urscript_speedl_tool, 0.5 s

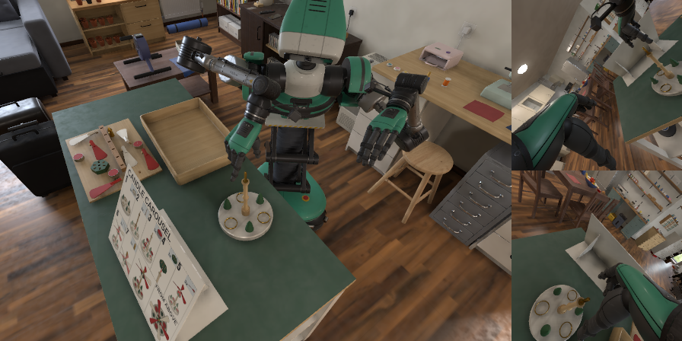R -16 571 531, -1 100 0, -61 -1 -79, 70, tips 15 -12 123, 16 102 125, 6 43 76, -10 40 66, -21 39 59. L 330 525 537, -9 90 -42, 70 35 62, 96, tips 15 12 123, 21 -106 124, 4 -106 125, -13 -107 122, -28 -104 102. Base. Camera 834, 2 74 67, 100 -2 0

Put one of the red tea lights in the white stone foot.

speedl(in_tool([-0.016, 0.005, -0.016, -0.02, 0.03, 0.06]), a=5) # right
rq_move(122) # right
set_thumb([0.000, 0.029, 0.002]) # right
set_index([-0.001, -0.031, 0.004]) # right
set_middle([0.000, 0.000, -0.002]) # right
set_ring([0.000, 0.000, 0.000]) # right
set_little([0.000, 0.000, 0.000]) # right
speedl(in_tool([0.000, 0.000, 0.000, 0.00, 0.00, 0.00]), a=5) # left
rq_move(0) # left
set_thumb([0.000, 0.000, 0.000]) # left
set_index([0.000, 0.000, 0.000]) # left
set_middle([0.000, 0.000, 0.000]) # left
set_ring([0.000, 0.000, 0.000]) # left
set_little([0.000, 0.000, 0.000]) # left
set_base([0.000, 0.000, 0.000])
